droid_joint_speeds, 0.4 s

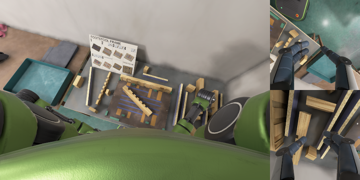R joints 41 -15 108 -29 -61 -132, 307 -478 923, 1 -2 -100, -15 99 -2, 45, tips 0 -32 145, 12 30 147, -12 30 147. L joints 59 -13 139 -30 -97 -141, 189 501 1113, 0 0 -100, -32 95 0, 33, tips 0 25 145, 12 -24 147, -12 -24 147. Torso joints 799. Base. Head 0 69. Camera 87 0 1778, 36 0 -93, 0 -100 0

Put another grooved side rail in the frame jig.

[0.60, 0.38, -0.38, 0.00, -0.05, 0.03, 0.64, 0.000, 0.000, 0.000, 0.000, 0.000, 0.000, 0.000, 0.000, 0.000, 0.00, 0.00, 0.00, 0.00, 0.00, 0.00, 0.74, 0.000, 0.000, 0.000, 0.000, 0.000, 0.000, 0.000, 0.000, 0.000, 0.000, 0.000, 0.000, 0.000, 0.00, 0.00]
